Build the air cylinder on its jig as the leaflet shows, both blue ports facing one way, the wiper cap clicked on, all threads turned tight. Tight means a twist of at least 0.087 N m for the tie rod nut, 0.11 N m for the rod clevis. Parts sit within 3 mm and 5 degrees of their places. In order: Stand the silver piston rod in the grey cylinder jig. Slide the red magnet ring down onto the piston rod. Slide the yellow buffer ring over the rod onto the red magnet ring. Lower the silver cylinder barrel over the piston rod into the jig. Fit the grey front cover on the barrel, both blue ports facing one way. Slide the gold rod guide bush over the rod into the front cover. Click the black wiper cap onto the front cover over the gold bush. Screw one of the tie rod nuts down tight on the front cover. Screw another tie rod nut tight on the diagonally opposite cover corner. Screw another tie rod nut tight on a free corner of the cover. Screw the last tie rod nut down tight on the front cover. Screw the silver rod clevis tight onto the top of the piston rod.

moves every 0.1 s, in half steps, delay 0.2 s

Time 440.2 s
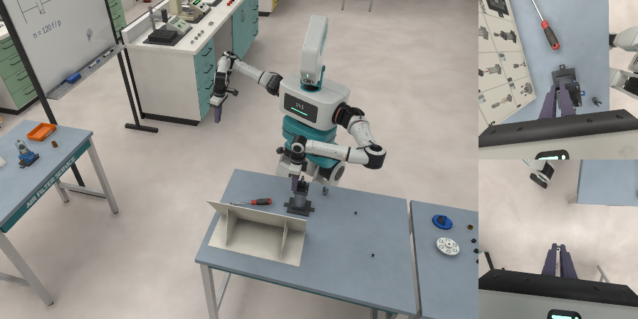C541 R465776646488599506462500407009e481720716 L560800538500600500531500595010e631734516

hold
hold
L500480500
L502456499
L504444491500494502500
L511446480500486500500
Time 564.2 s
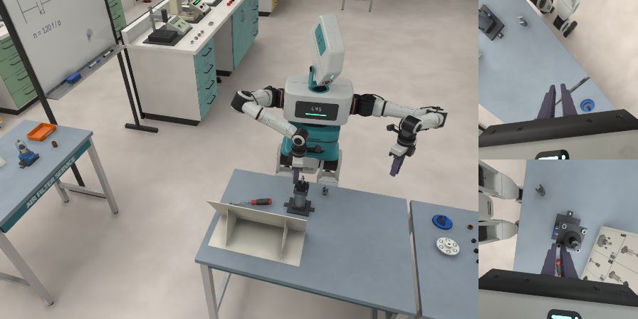C541 R562800550500600500483500402010e500708584 L669777535500600499577500564014e722735583

R505500505500614500500
R507500506500616500500e523468505
R507500504500616500500e527466506
R510500502500616500500e529468507
R508500500500616500500e533468508
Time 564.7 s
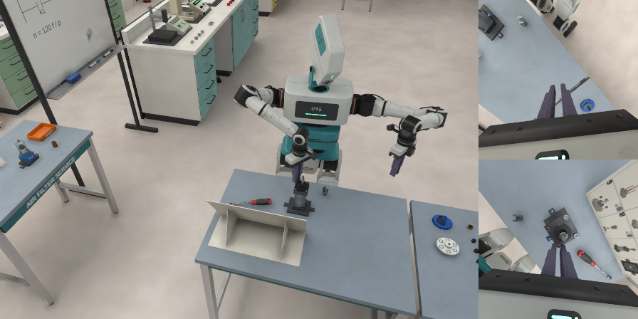C541 R563800551500600500411500454010e504702585 L669777535500600499577500564014e722735583

R509500498500608500510
R505500497500566500504
R500500498500514500500
R496500499500454500500
R493502503500406500500
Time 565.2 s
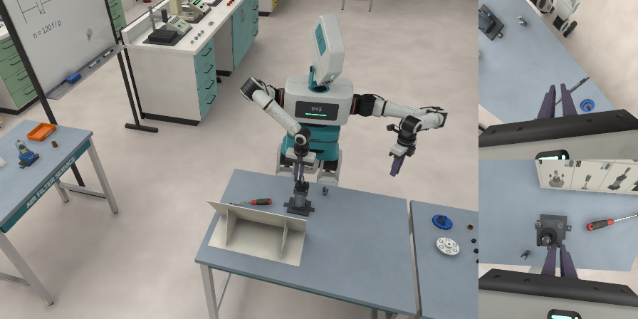C541 R565800551500600501407500537012e511694587 L670777535500600499577500564014e722735583

R492502500500386500500
R490500498500384500500e473528494
R493498496500384500500e476526497
R495500495500384500500e477530495
R494500492500384500500
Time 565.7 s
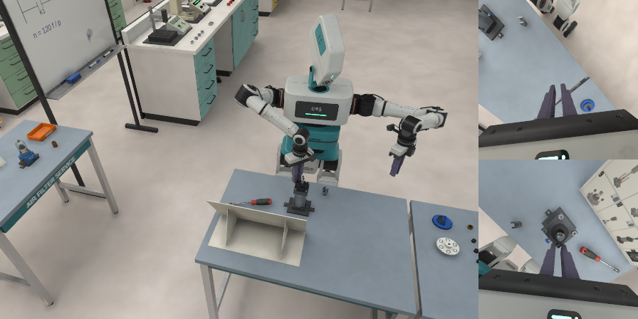C541 R563800551500600500415500448014e505701585 L670777535500600499577500564014e722735583

R496500493500392500486
R497502495500434500500
R500500500500486500500
R501500502500546500500e509482504
R503500505500594500500
